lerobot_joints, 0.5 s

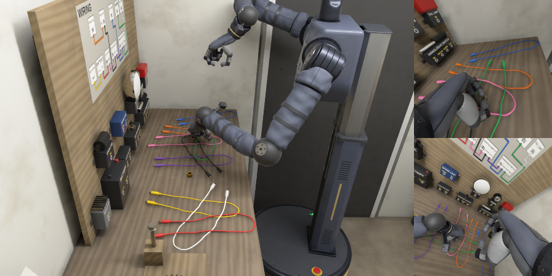R joints 106 14 -87 116 71 -97 100, 439 38 352, 0 0 -100, 100 0 0, 10, tips 17 29 107, 18 65 107, 6 43 74, -10 40 66, -22 39 60. L joints 26 26 -42 93 57 -60 -1, 485 45 22, -23 -25 -94, -74 67 1, 4, tips 18 -32 107, 19 -58 109, 6 -45 63, -10 -42 56, -22 -42 51. Torso joints 753. Base. Camera 226 1303 781, 17 -84 -51, -98 -20 1
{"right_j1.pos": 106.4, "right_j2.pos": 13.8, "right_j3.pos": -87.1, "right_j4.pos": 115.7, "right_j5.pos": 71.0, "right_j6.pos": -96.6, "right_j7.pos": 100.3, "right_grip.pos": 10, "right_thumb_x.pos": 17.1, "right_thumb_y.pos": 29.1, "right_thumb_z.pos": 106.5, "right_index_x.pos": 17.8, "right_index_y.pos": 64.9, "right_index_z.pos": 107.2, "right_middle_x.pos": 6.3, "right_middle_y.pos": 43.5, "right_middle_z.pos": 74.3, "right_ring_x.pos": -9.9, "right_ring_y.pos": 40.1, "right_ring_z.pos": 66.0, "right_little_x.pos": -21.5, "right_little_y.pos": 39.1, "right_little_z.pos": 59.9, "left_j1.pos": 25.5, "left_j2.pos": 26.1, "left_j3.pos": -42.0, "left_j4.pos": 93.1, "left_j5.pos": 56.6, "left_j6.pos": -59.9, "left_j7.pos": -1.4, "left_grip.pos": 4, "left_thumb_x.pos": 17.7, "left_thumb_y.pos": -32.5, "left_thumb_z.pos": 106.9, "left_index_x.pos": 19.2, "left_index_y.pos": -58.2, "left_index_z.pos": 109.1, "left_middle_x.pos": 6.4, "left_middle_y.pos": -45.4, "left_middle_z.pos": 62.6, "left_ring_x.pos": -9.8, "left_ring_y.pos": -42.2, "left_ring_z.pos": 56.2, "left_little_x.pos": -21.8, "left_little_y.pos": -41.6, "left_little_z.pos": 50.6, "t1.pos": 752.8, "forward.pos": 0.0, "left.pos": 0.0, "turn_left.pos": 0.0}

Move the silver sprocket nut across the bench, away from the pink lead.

{"right_j1.pos": 106.4, "right_j2.pos": 13.8, "right_j3.pos": -87.1, "right_j4.pos": 115.8, "right_j5.pos": 71.0, "right_j6.pos": -96.6, "right_j7.pos": 100.4, "right_grip.pos": 10, "right_thumb_x.pos": 17.2, "right_thumb_y.pos": 28.7, "right_thumb_z.pos": 106.4, "right_index_x.pos": 17.7, "right_index_y.pos": 65.0, "right_index_z.pos": 107.2, "right_middle_x.pos": 6.2, "right_middle_y.pos": 43.4, "right_middle_z.pos": 74.7, "right_ring_x.pos": -9.9, "right_ring_y.pos": 40.2, "right_ring_z.pos": 65.9, "right_little_x.pos": -20.8, "right_little_y.pos": 39.1, "right_little_z.pos": 59.8, "left_j1.pos": 26.2, "left_j2.pos": 27.8, "left_j3.pos": -41.1, "left_j4.pos": 100.2, "left_j5.pos": 55.9, "left_j6.pos": -64.3, "left_j7.pos": 4.0, "left_grip.pos": 1, "left_thumb_x.pos": 17.8, "left_thumb_y.pos": -38.7, "left_thumb_z.pos": 103.9, "left_index_x.pos": 19.5, "left_index_y.pos": -50.7, "left_index_z.pos": 104.9, "left_middle_x.pos": 6.4, "left_middle_y.pos": -45.0, "left_middle_z.pos": 63.0, "left_ring_x.pos": -9.9, "left_ring_y.pos": -42.4, "left_ring_z.pos": 56.1, "left_little_x.pos": -21.1, "left_little_y.pos": -40.8, "left_little_z.pos": 51.3, "t1.pos": 752.8, "forward.pos": 0.0, "left.pos": 0.0, "turn_left.pos": 0.0}
